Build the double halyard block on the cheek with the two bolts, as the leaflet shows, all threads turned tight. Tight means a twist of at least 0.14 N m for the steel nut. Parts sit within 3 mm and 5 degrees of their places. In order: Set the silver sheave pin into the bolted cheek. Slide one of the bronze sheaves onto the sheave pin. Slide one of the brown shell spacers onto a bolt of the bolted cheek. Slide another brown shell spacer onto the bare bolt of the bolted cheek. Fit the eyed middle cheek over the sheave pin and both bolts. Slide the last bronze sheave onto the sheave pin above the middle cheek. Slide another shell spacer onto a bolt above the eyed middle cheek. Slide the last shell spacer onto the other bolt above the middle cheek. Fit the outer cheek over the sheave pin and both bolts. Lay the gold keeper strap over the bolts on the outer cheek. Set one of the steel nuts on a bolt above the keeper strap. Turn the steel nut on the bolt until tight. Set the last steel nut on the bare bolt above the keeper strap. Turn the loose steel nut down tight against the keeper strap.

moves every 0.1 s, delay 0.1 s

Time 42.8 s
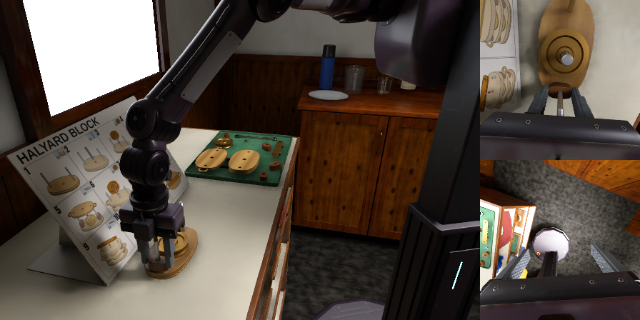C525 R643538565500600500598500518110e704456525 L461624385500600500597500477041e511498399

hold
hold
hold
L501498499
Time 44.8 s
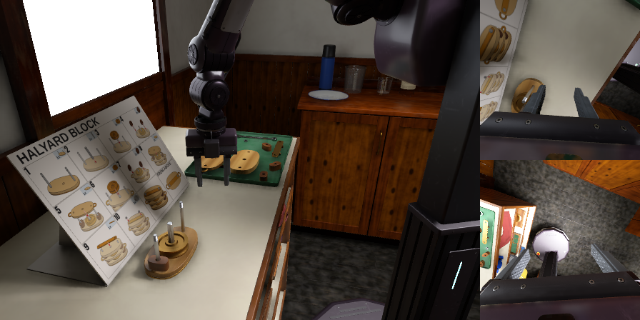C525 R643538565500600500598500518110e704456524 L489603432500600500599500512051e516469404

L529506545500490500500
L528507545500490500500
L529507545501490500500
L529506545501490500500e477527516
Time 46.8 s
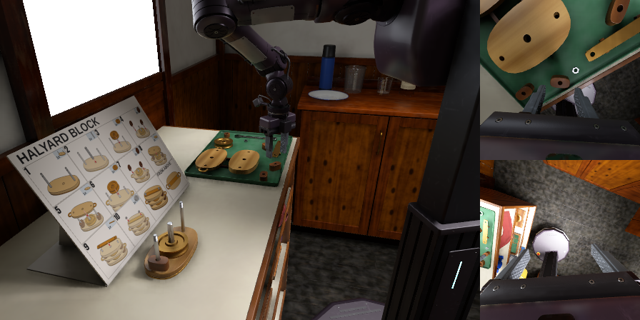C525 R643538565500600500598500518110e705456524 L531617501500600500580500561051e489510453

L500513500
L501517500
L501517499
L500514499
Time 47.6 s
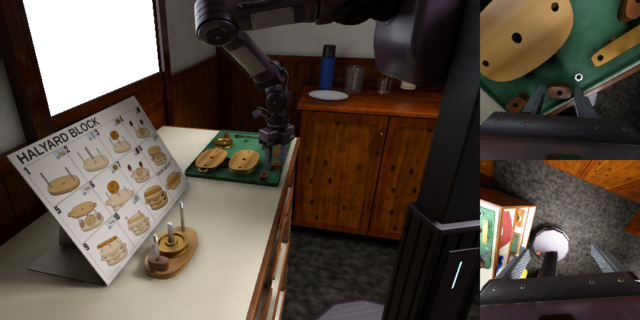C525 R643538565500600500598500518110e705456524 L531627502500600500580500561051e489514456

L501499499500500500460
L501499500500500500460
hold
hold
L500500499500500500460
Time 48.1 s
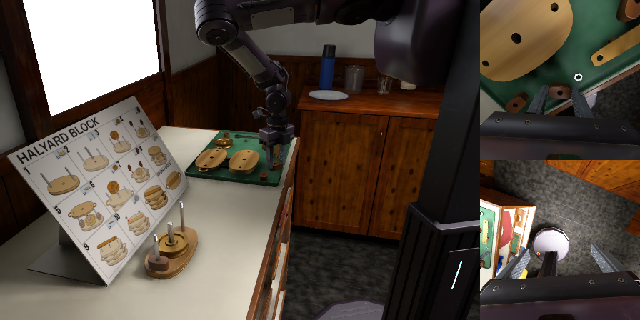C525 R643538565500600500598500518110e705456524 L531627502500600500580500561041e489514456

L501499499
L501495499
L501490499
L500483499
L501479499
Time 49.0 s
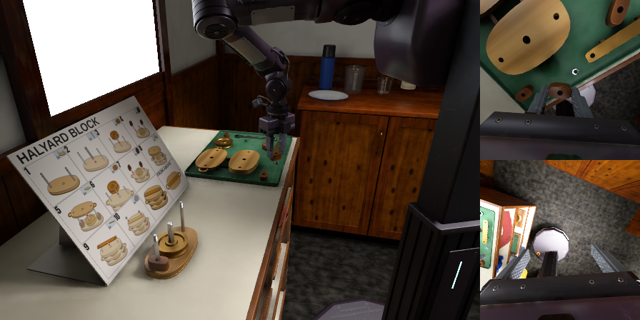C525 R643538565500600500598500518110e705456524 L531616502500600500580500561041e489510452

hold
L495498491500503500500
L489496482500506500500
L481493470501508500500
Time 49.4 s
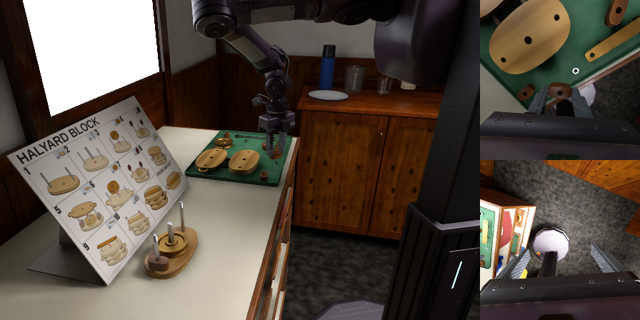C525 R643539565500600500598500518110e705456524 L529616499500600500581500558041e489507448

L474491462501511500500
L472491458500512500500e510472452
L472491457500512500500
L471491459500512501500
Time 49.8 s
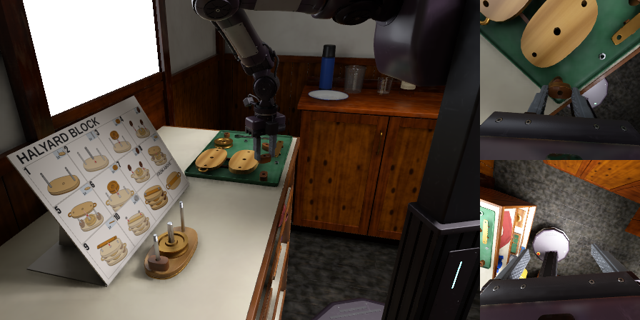C525 R643538565500600500598500518110e705456524 L519613485501600500589499546041e491498432

L471491458500513501500
L471491458500513500500
L471491458500513500500
L471490458500513501500e523478476
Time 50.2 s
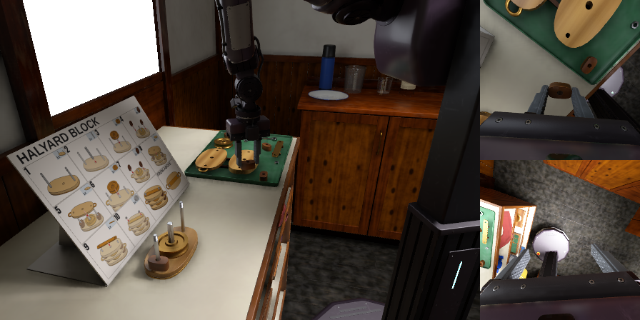C525 R643538565500600500598500518110e704456524 L504609465500600501597499526041e503482413

L471490457500512501500
L471491457500512500500
L471491457499513500500
L471491458500513500500
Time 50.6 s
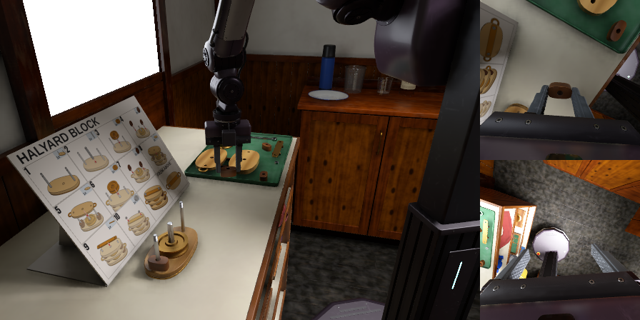C525 R643538565500600500598500518110e704456524 L493605448500600501600500510041e510475407

L471491458500512500500
L471490457500512501500
L472490458500513501500
L474492461500512500500
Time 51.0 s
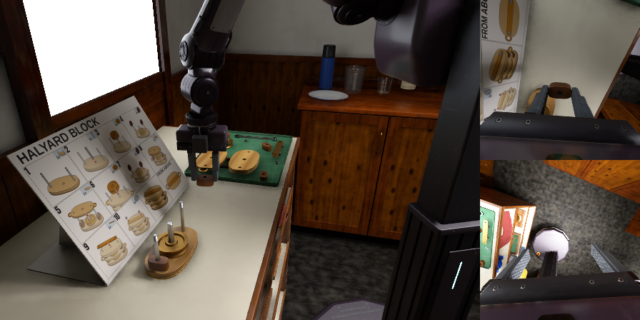C525 R643538565500600500598500518110e704456524 L478601427500600501599500488041e515468406

L477494467500510500500e498501501
L485501478500506501500
L493507489499503501500
L499506496
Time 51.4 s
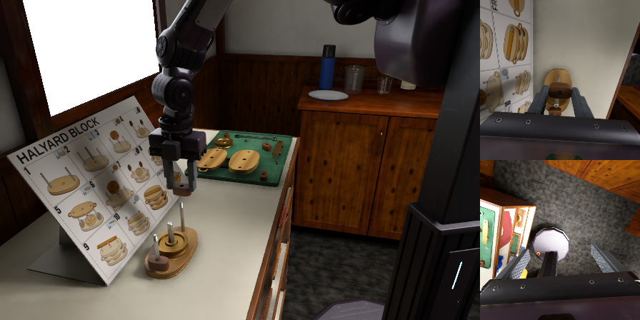C525 R643538565500600500598500518110e704456525 L469600415500600501597500475041e513469407

hold
hold
hold
L502503499501500500500
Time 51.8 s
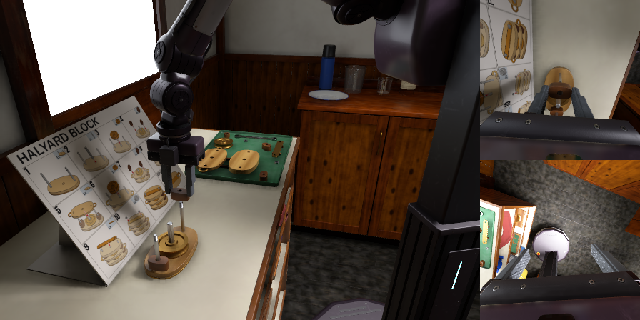C525 R643538565500600500598500518110e704456524 L469601415500600500597500475041e513470407

L501507499
L501508499
L501508499
L501513500
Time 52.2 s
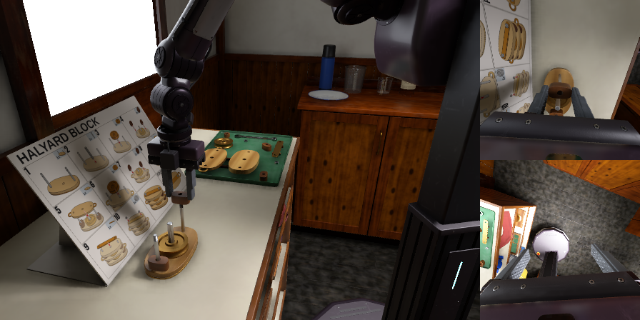C525 R643538565500600500598500518110e704456525 L469604415500600500597500474041e512471407

L501518500
L501523499
L501526499
L501526499
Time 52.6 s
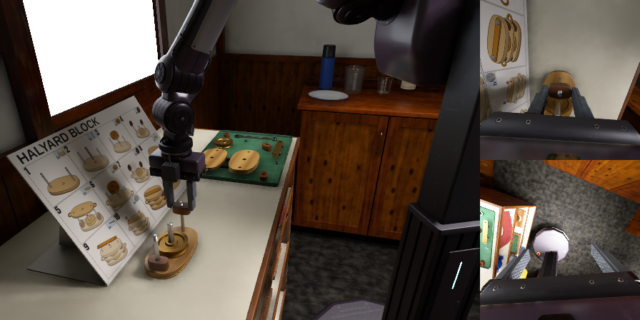C525 R643538565500600500598500518110e704456524 L469613415500600501597500474041e507479409

L501524499
L501518500
L501511500
L502504499
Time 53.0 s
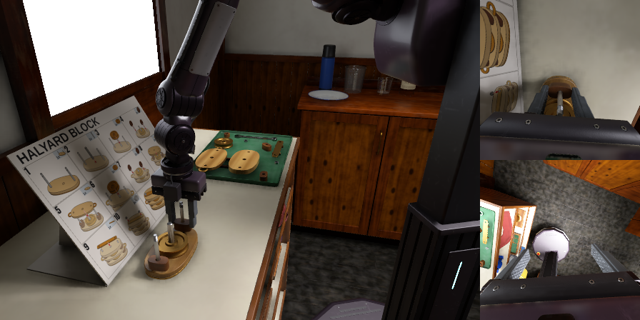C525 R643538565500600500598500518110e704456524 L469623415500600500597500474041e503486411

hold
L501500499
hold
L501500499500500500510
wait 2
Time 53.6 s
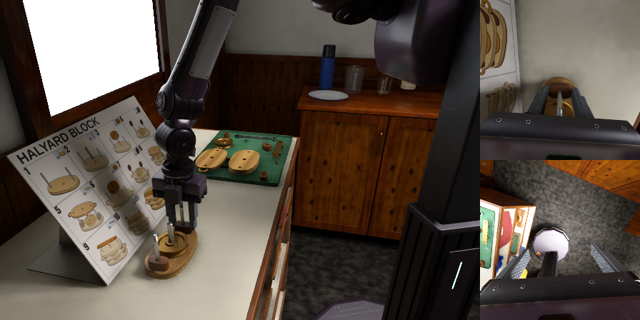C525 R643538565500600500598500518110e704456525 L469624415500600500597500475041e503486411

hold
hold
hold
L501497499
L501488499
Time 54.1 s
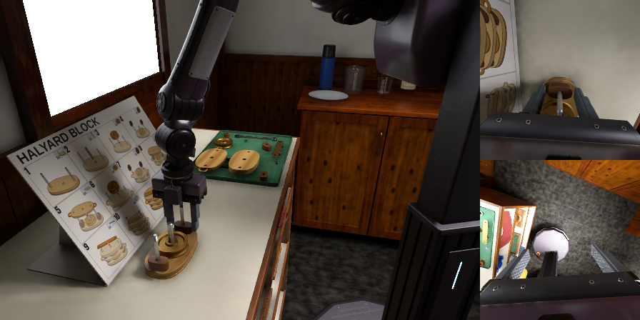C525 R643538565500600500598500518110e704456524 L469624415500600500597500474051e503486411

L501477499
L502464499
L502454502e520469491
L503456512e518472495
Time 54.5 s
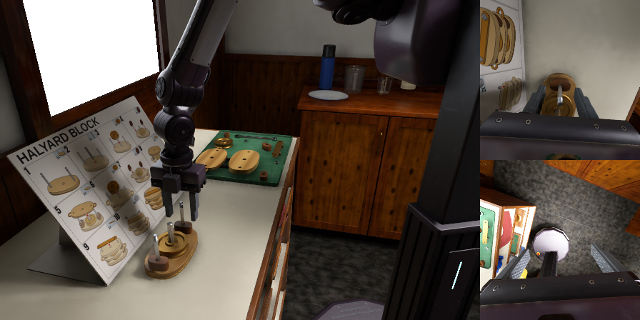C525 R643538565500600500598500518110e704456524 L469612415500600500597500475051e510475408

L504467525e511481500
L504486539e499495505
L505501549e488507509
L506508553e483513512
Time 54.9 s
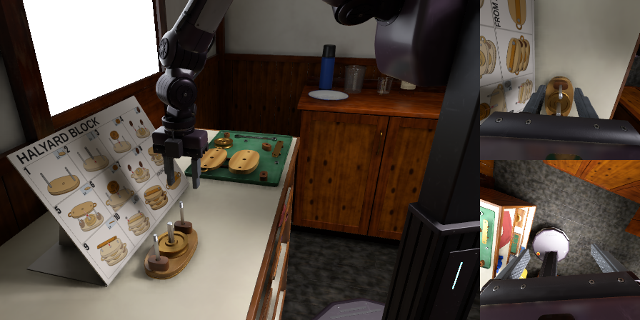C525 R643538565500600500598500518110e704456524 L470600425500600500597500475051e512470408

L506508553500500500540e482516513
L506508552500500500540
L507507552500500500540
L507507552500500500540
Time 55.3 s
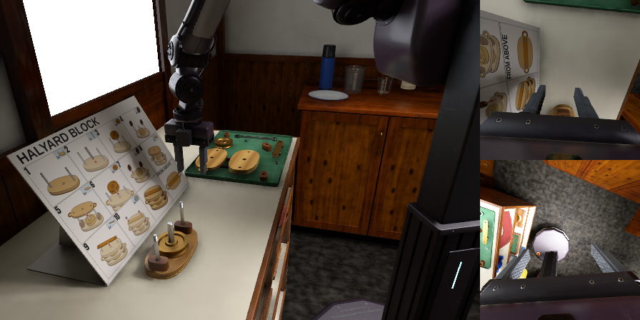C525 R642538565500600500598500518110e704456524 L472604449500600500597500475052e504476414

L507507552500500500533
L506508552
L505508552
L506507552
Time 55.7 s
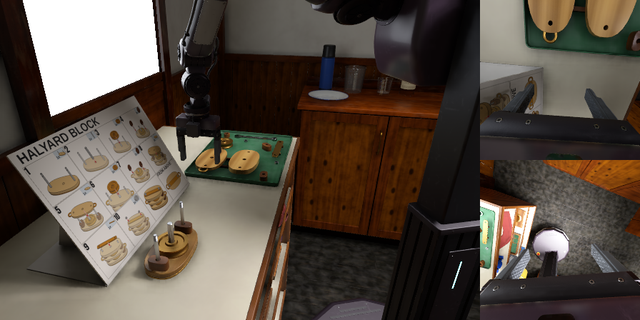C525 R643538565500600500598500518110e705456524 L474609475500600500597500475095e494489427

L507507552
L507507552
L506507551
L506507547
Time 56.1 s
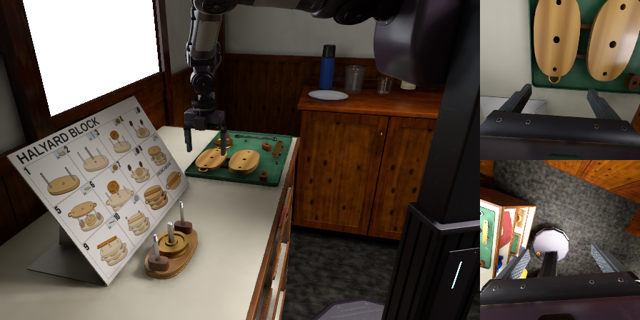C525 R643538565500600500598500518110e705456524 L476612496500600500597500475100e490498437

L505507541
L504509526
L502510511
L501506501
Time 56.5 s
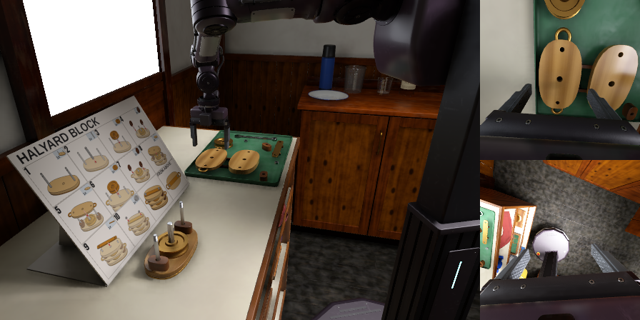C525 R643539565500600500598500518110e705456524 L478616514501600500597499475100e489509451

L501501499
hold
hold
L502505500
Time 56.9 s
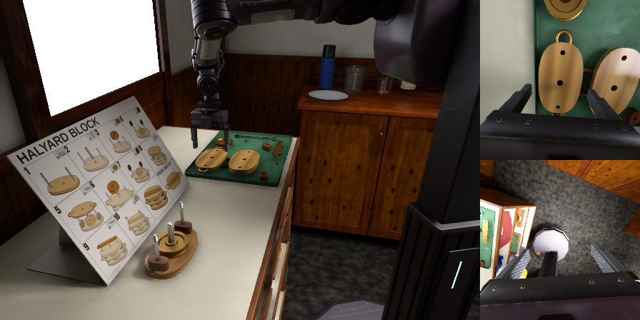C525 R643538565500600500598500518110e705456524 L478618514500600500597500475100e489510452

L502511500
L501515499
L501516500501499500500
L502514499
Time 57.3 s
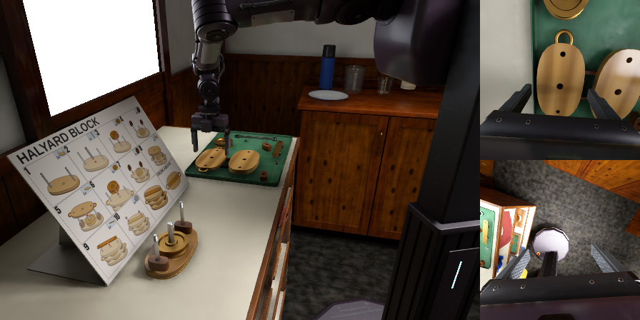C525 R643538565500600500598500518110e705456524 L478623515500600500597500475100e489513454

L501509499
hold
hold
L501499499500500501460
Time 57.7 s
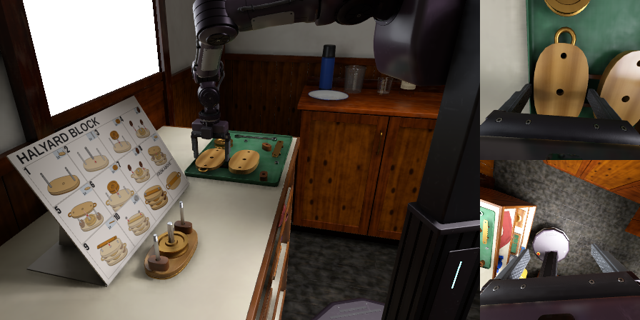C525 R643538565500600500598500518110e705456524 L478627515500600500597500475100e489514455

L501499499500500501460
L502499499500500500460
hold
L501499499500500500460
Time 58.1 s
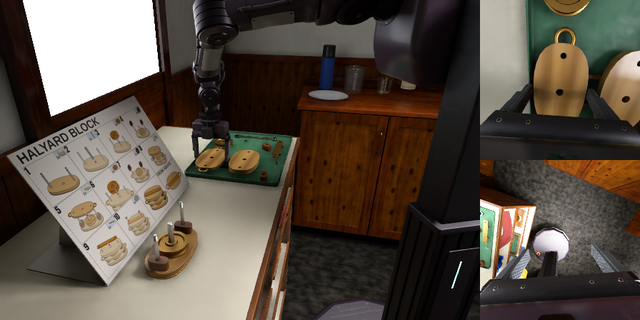C525 R643538565500600500598500518110e705456524 L478627515500600500597500475092e489514455

L501499499500500500490
L501498499500500500490
L501494499500500500490
L501489499
L501482499
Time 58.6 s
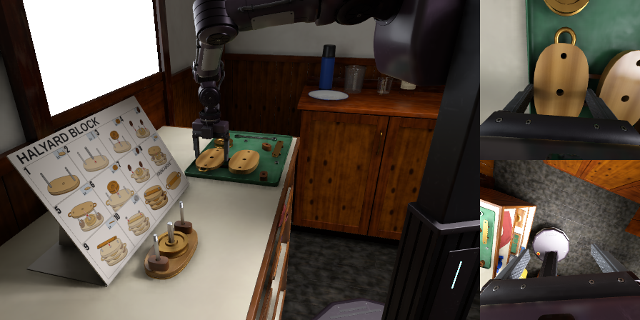C525 R643538565500600500598500518110e705456524 L478625515500600500597500475091e489513454

L502478499
L501479499
L501484500
L501491499
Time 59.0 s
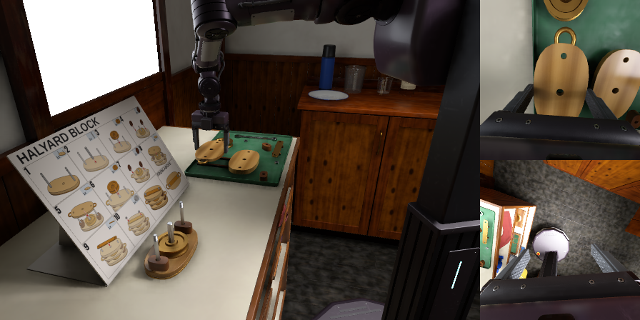C525 R643538565500600500598500518110e705456524 L478617515500600500597500475091e489509451

hold
hold
hold
L502496489
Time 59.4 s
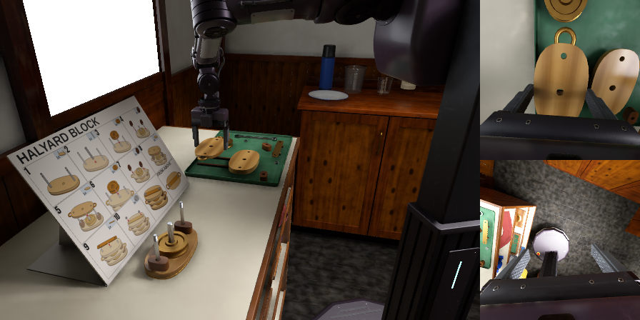C525 R643538565500600500598500518110e705456524 L478616515500600500597500475091e489509451

L503493476
L504491461
L506489450
L506488445e507471464
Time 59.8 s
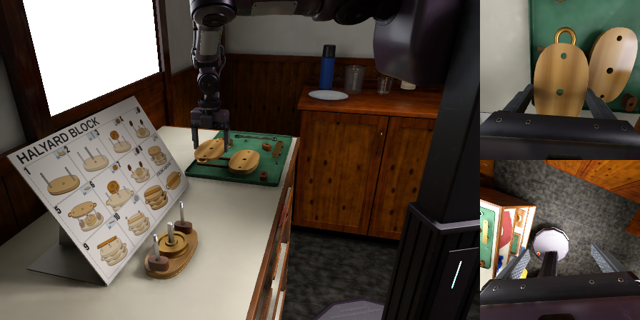C525 R643538565500600500598500518110e705456524 L479614502500600500597500475091e489503443

L506487445e511472464
L506488446e514472467
L506488445e517471469
L506488446e520470470
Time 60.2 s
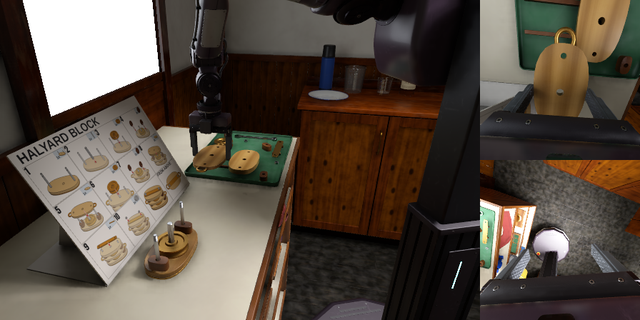C525 R643538565500600500598500518110e705456524 L482608475500600500597500475091e496486423

L506488446e522471473
L506488445e524473475
L506488445500501500500
L506490445
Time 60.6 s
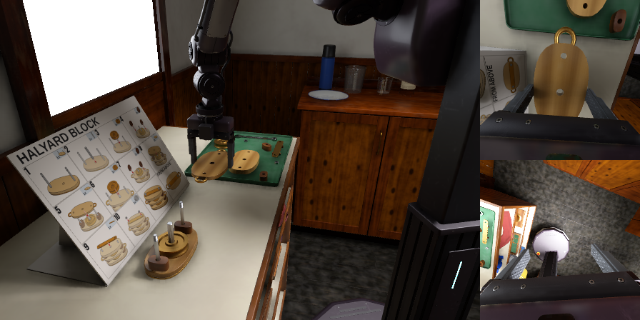C525 R643538565500600500598500518110e705456524 L484604454500600501597500475091e504476414

L505491445
L506493445
L506495444
L506496444e512484501
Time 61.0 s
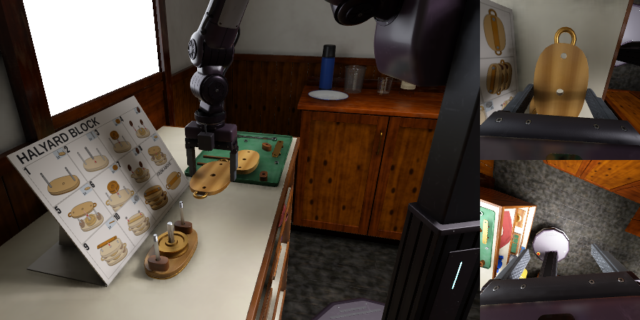C525 R643538565500600500598500518110e704456524 L486601427500600501597500475091e517465407

L506496444e502482513
L505495445e494485520
L505496448e490492519
L505498459e493500509
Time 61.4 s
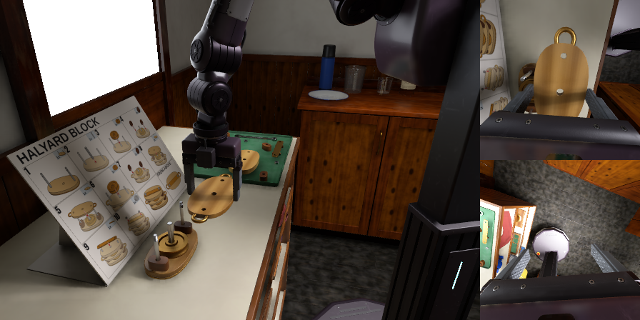C525 R643538565500600500598500518110e704456525 L488599403500600501597500474091e516459413

L504500472
L503501486
hold
L501499499
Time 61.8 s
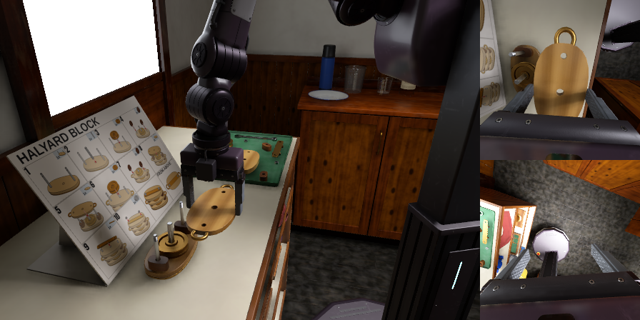C525 R643538565500600500598500518110e704456524 L489600396500600501597500474091e515460413

hold
hold
hold
L492500501
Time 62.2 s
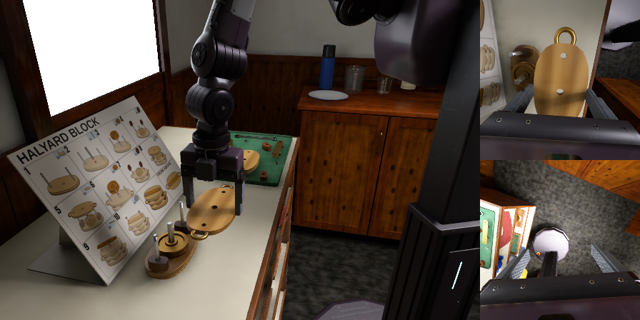C525 R643538565500600500598500518110e704456525 L489599396500600500597500475091e515460413

L482500502
L469502504
L460503506
L459503507
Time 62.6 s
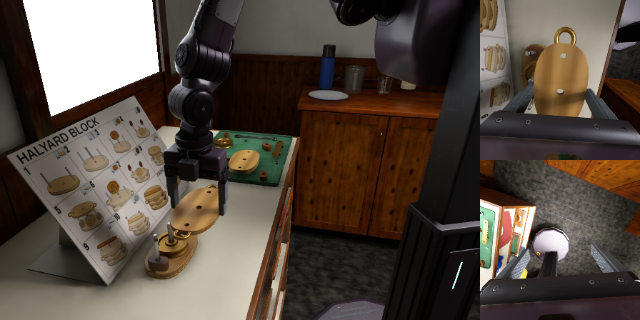C525 R643538565500600500598500518110e704456525 L476601398500600500597500474091e511464414

L464503506
L477505503
L491507500
L499504499
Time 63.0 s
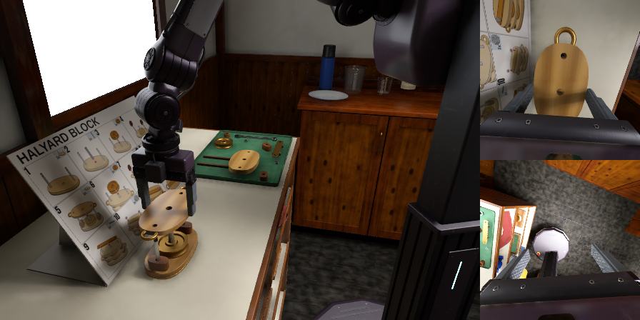C525 R642538565500600500598500518110e705456524 L465604400500600500597500475091e506470416

hold
hold
hold
L500503499
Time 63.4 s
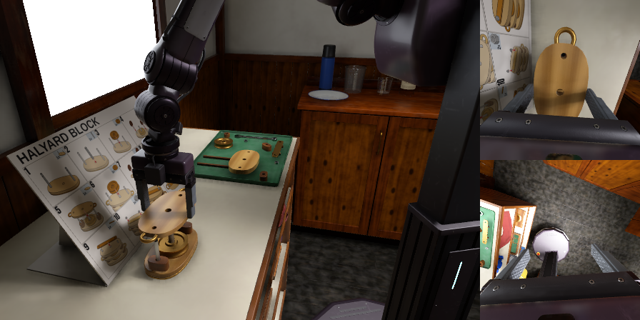C525 R643538565500600500598500518110e704456524 L465604400500600500597500475091e506470416

L501506499500501500500
L501506499
L501504498
L501502499
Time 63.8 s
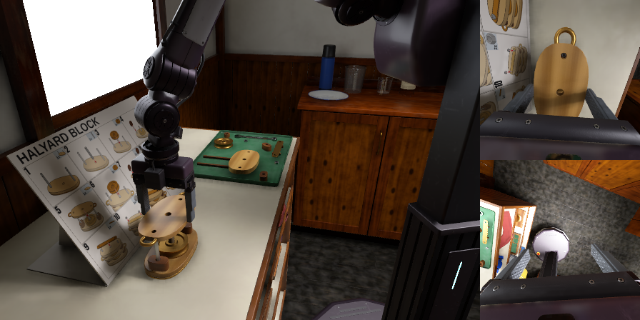C525 R643538565500600500598500518110e704456524 L464606400500600500597500474091e505472416

hold
hold
L501495499
L501490499
L501487499
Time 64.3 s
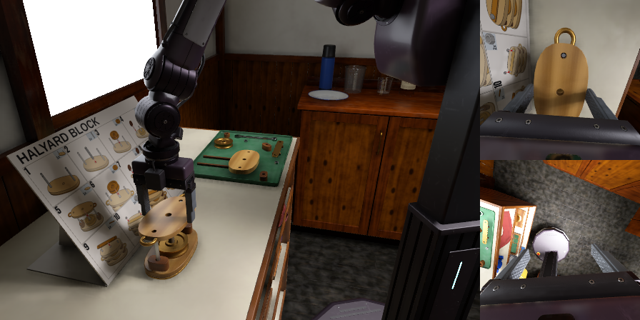C525 R643538565500600500598500518110e704456524 L464605400500600500596500474091e505471416

L502488499
L502492500
hold
hold
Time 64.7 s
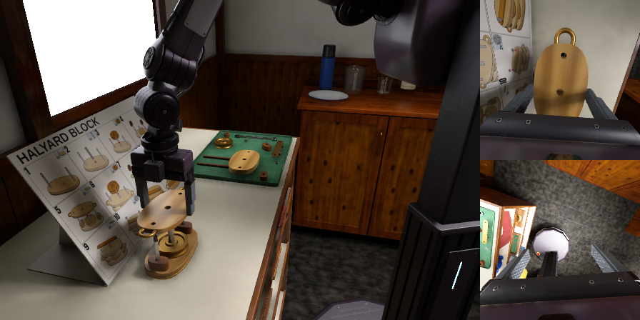C525 R643538565500600500598500518110e704456524 L465602400500600500596500474091e507468416

hold
hold
L509498498
L518496496501500500500
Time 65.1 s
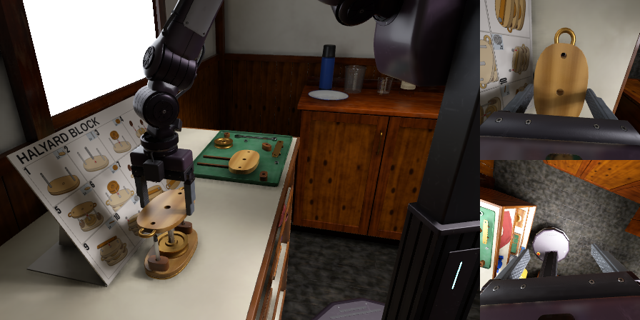C525 R642538565500600500598500518110e704456524 L465602400500600500596500474091e507468416

L528494494502500500500
L537493493502500499500
L541493493503500499500
L539494493
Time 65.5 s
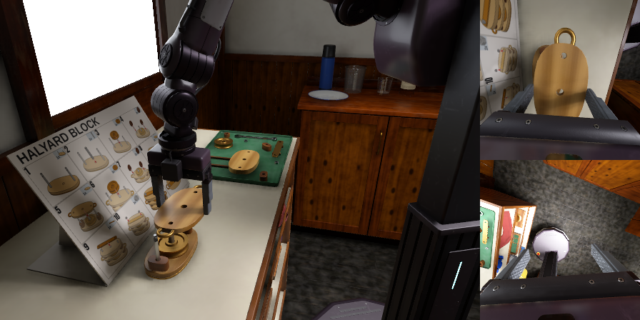C525 R643538565500600500598500518110e705456524 L478600397501600502596500474091e513462413

L529497495502500499500
L519500496
L509501498
L503500499
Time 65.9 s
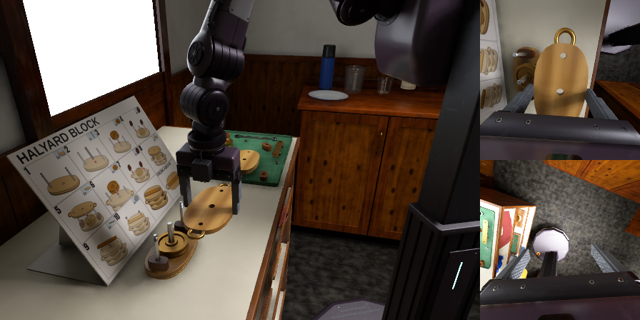C525 R643538565500600500598500518110e704456525 L489599395502600505596500474091e515460412

hold
hold
L493499501
L482500502
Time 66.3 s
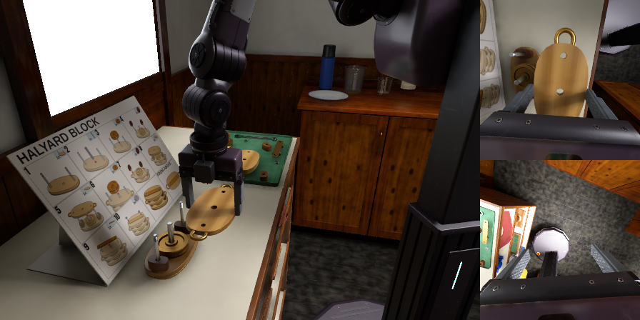C525 R643538565500600500598500518110e704456524 L489599396502600505596500474091e515461412

L469502505
L460504506
L458504506500499501500
L464504506
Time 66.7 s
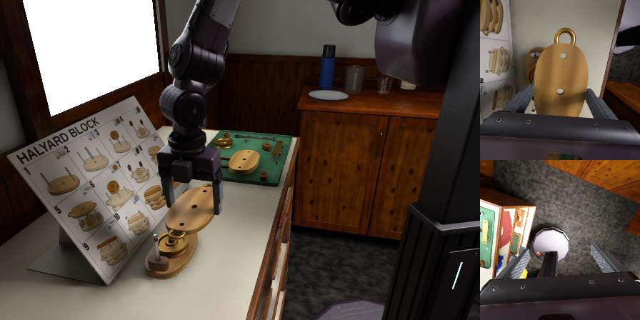C525 R643538565500600500598500518110e704456525 L476600398502600505596499474091e511465413

L478505504
L491506501
L499504499
hold
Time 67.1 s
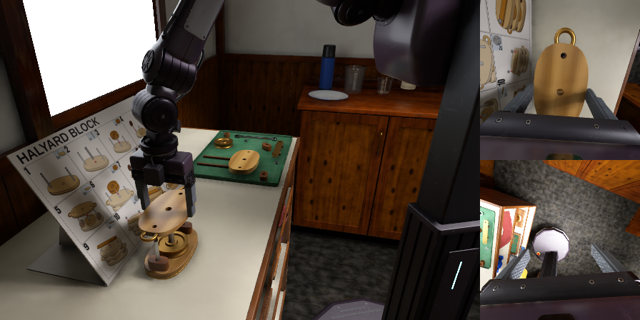C525 R643538565500600500598500518110e705456524 L465604400501600505597500475091e507471414

L501499499
hold
hold
L501502499500501500500
